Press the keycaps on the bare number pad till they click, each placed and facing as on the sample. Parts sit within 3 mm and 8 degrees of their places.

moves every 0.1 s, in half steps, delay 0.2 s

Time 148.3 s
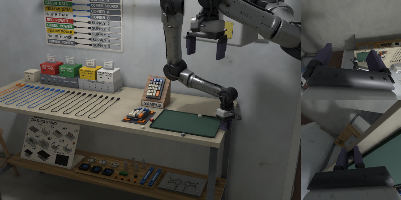C521 R594703673500600500415500448018e531637722 L537572529500600500422500563094e611560529

R496472503
R479460511500488500500e467498511
R456454520500472500500e441498513
R426460533500454500500e407494515
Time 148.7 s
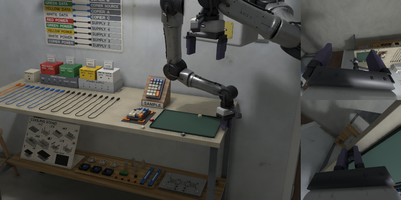C521 R593700673500600500415500448018e531637723 L537572529500600500422500563094e611560529

R401470545500438500500e379486516
R384484551500428500500e360474512
R378496554500424500500e356462509
R377500556500424500500e357450506
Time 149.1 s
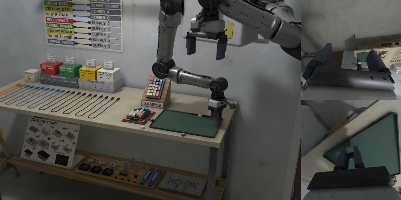C521 R579691680500600500435500424018e512636726 L537572529500600500422500563094e611560529

R379500556500424500500e366438507
R379500556500424500500e376426508
R379502556500424500500
R377502556502422500500
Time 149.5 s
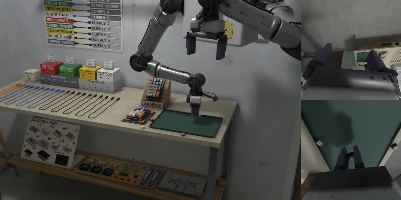C521 R553690692500600499486500401018e482625728 L537572529500600500422500563094e611560529

R379500556502422502500
R379500556500424500500
R381500556500424500500
R384502553500428500500
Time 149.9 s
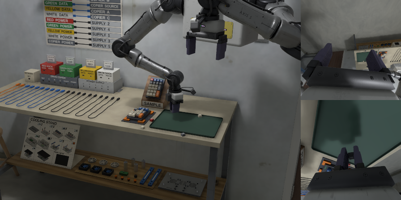C521 R527690704500600500543500410018e460606731 L537572529500600500422500563094e611560529

R396504547500434500500e470420533
R417506538500446500500
R440508529500460500500
R462508516500476500500
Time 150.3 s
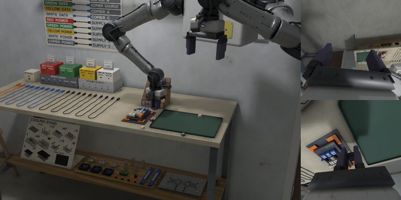C521 R503691715500600500583500444018e450587737 L537572529500600500422500563094e611560529

R479508509500486500500
R490504503
hold
R500500500
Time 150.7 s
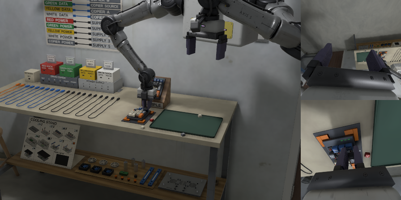C521 R493692719501600500593500463018e448581739 L537572529500600500422500563094e611560528

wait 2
R500504500
R500508500
R500508500
R500506500500500500514
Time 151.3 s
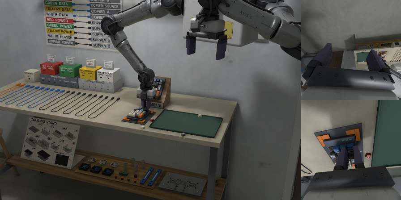C521 R493693719500600500593500463018e448581739 L537572529500600500422500563094e611560529

R500502500500500500505
hold
hold
hold
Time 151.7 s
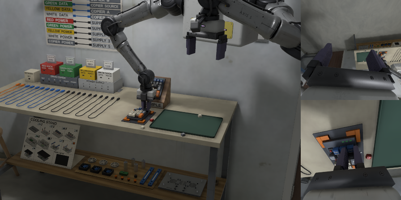C521 R493694720500600500593500463018e448582738 L537572529500600500422500563094e611560529

hold
R502500498
R513492490
R522486483
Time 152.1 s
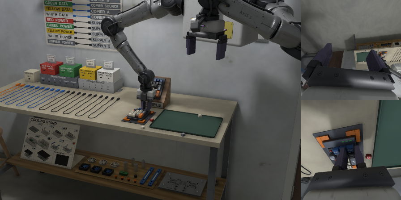C521 R493694720500600500593500463023e448582738 L537572529500600500422500563094e611560529

R518494487
R507508495
R500514500
R500514500
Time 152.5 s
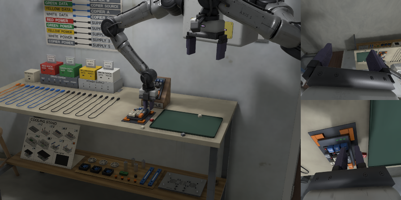C521 R496693717500600500593500463023e448583738 L537572529500600500422500563094e611560529

R500510500
hold
hold
R500494500500500500510
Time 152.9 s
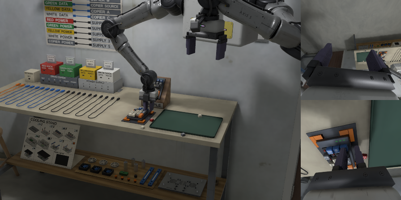C521 R496694717500600500593500463023e449585737 L537572529500600500422500563094e611560529

R504482499
R522478499
R548482497
R584488492500502500500
R611492488
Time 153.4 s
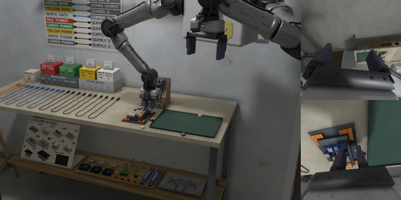C521 R498691717500600500593500463033e448584738 L537572529500600500422500563094e611560528

R630496487500504500500
R635500486
R637500486500504500500
R635502486
